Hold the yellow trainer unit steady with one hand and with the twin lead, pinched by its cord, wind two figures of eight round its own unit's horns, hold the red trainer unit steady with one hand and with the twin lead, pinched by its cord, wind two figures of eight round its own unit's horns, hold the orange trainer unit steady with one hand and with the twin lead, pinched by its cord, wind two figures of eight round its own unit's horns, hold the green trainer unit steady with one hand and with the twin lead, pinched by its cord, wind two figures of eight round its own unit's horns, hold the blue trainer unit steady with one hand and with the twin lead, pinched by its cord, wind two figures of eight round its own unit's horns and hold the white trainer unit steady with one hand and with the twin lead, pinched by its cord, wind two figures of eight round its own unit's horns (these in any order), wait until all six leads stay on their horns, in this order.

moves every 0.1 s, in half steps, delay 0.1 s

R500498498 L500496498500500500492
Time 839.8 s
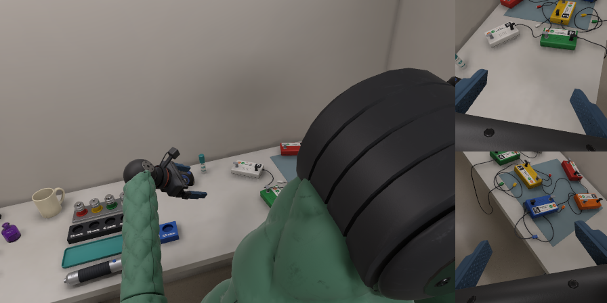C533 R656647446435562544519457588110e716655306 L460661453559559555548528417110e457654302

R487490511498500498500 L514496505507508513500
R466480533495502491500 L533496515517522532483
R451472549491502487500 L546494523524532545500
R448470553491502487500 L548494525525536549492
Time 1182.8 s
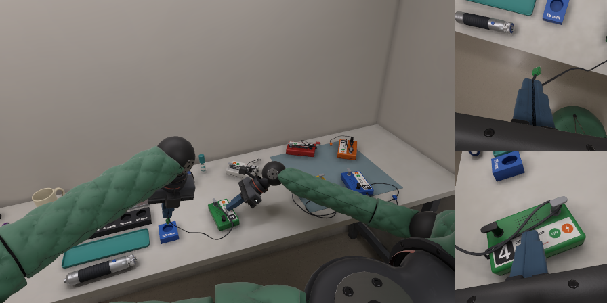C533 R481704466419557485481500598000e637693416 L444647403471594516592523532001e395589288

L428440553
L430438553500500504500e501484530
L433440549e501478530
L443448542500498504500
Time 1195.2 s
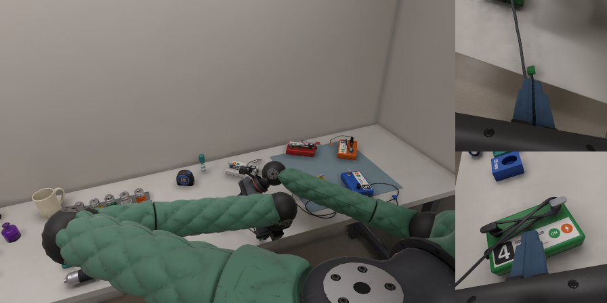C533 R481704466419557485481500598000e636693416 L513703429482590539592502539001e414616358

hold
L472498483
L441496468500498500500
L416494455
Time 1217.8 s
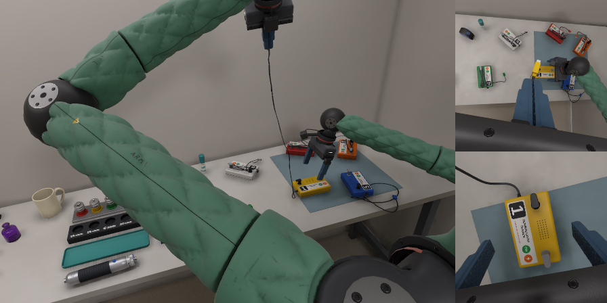C533 R565691498471595492474500596103e686664435 L521560466504587549600493506001e425555368

R500562500500502500500
R500570500e487524489
R500560500e489518491
R502548498
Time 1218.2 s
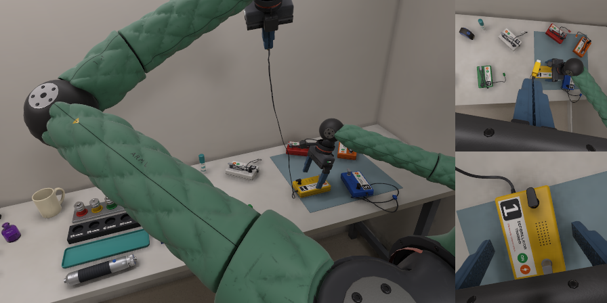C533 R565703498471595492475500597103e685667432 L521560466504587549600493506001e425555368

R500532496
R500516498
hold
hold
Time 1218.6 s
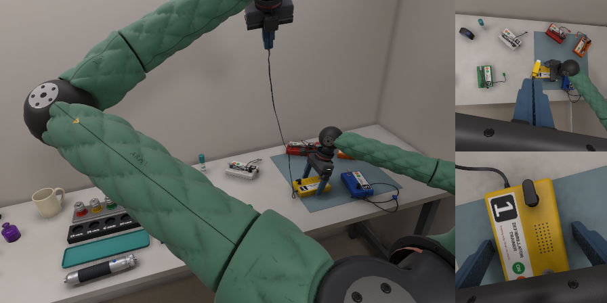C533 R565710498471595492475500597103e685670431 L521560466504587549600493506001e425555368

R500496498500500500465
hold
hold
hold
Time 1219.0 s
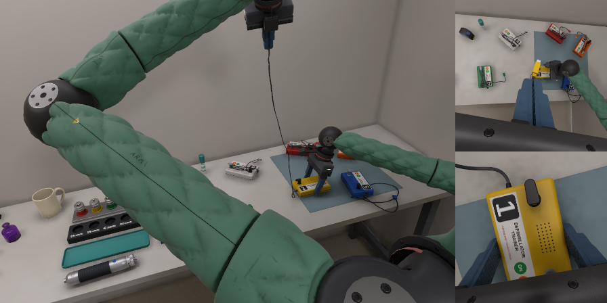C533 R565710498471595492475500597079e685670431 L521560466504587549600493506001e425555368

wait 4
R502498498
hold
hold
R498474500500494500500 L507494509502504500500
R492454501500486500500 L515492526502506502500
R483458508500476500500 L527486547504512504500
R479482512500468500500 L538484562507516507500
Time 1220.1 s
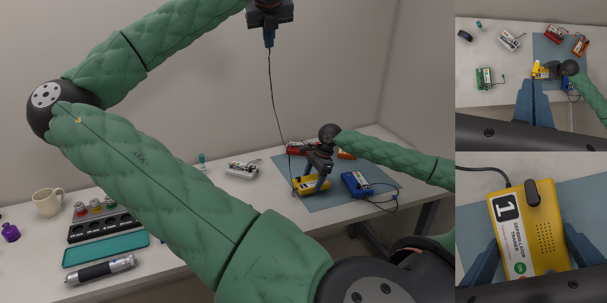C533 R564706498471595491470500595079e684668432 L522559469504587549600493504001e426555370

R479506512500468502500 L536484564508514505500
R481516510500472502500 L531486553506512505500
R488524503500482500500 L519488530506508503500
R496524498502494500523 L509492507
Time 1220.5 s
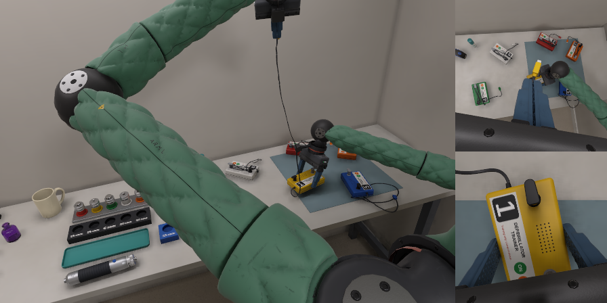C533 R559706501473595484450501586079e677666436 L529557482506585552600497493000e434554379

R500512496502500500500
L501494494
R500498498
R500492498
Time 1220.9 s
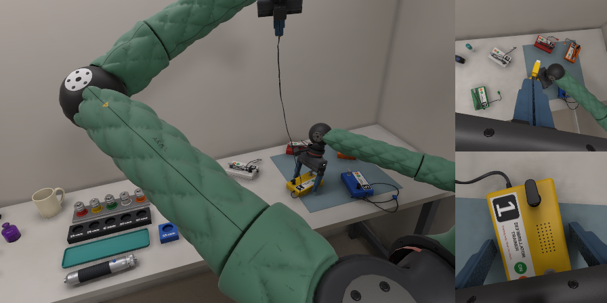C533 R559710501474595484447500585096e676667436 L530556483507584553600497492000e435554380

R500452500e490480515
R498412498502502500483e496468522
R493410487508510505500e507480511
R489436475513518511465e517502496
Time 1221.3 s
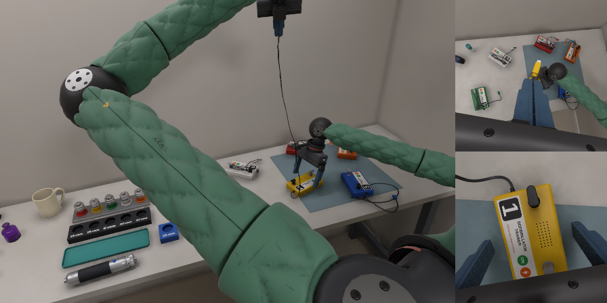C533 R559701501474595484448500585101e677663438 L530556484507584553600497492000e435554380

R485464470517526514500
R479480468518528516481 Le505502507
R479488468518528518500
R481490468518528520481
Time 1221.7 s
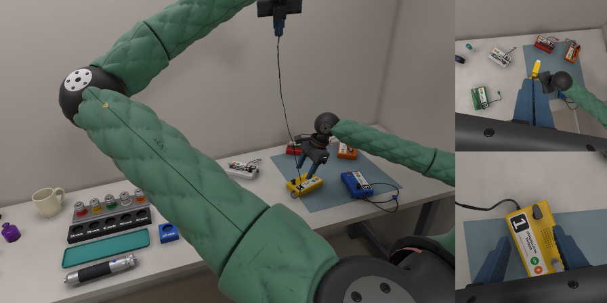C533 R555692496464593501463485592047e683666434 L530556483507584554600497492000e434554380

R479488468518528522500
R479486468518528524482
R481486466517526526500
R483488466515526526492
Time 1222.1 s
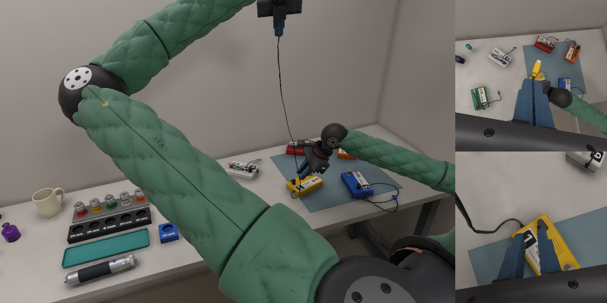C533 R551690490453586521486469594008e688674427 L530556483507584554600497492000e434553380

R494488477509526525500
R503490486505526527500e500560442 L500498498
R518490498499528528500e486582420
R528490503495528528500e469594406
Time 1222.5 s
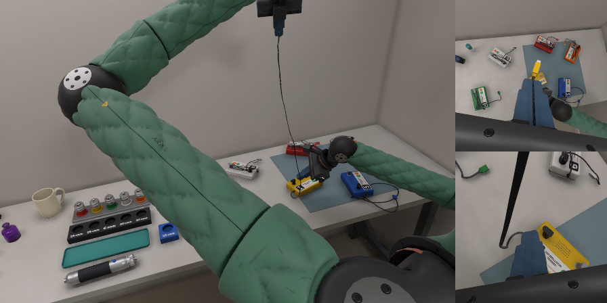C533 R549688485444575536508462592000e691684416 L530556483507584554600497492000e435553380

R533490507493526527500e456596399
R533490507491526529500e442594396
R533490509491526529500e430588394
R533490509491524529500e416582393
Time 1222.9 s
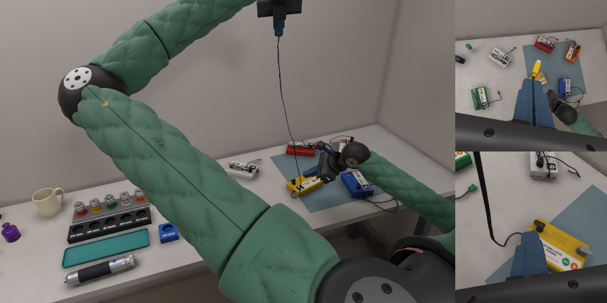C533 R556686486437563545535471589000e684704395 L530556483507584554600497492000e434554380

R533490507491524529500e404572394
R535492508489522531500e394562397
R535492508489522531500e383552404
R531492507491520529500e382538416
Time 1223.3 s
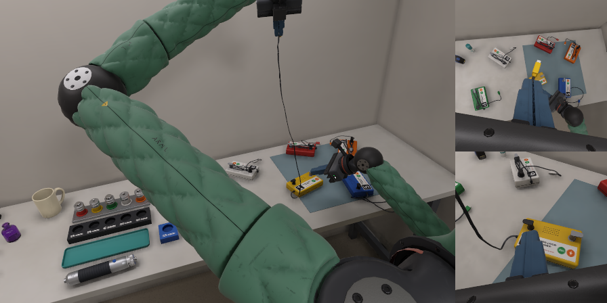C533 R562684488433554551553485584000e666719372 L530556483507584554600497492000e435554380

R520494504494512519500e419520449
hold
hold
hold
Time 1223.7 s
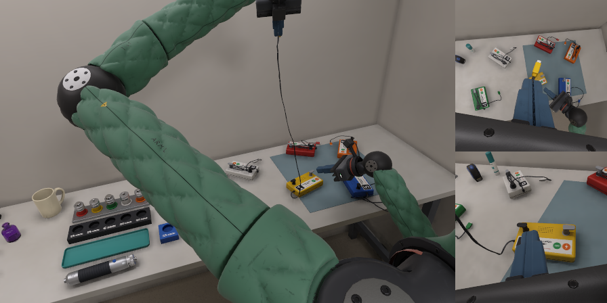C533 R568684489430545556563500578000e651724360 L530556483507584554600497492000e435554380

hold
hold
hold
R500496498
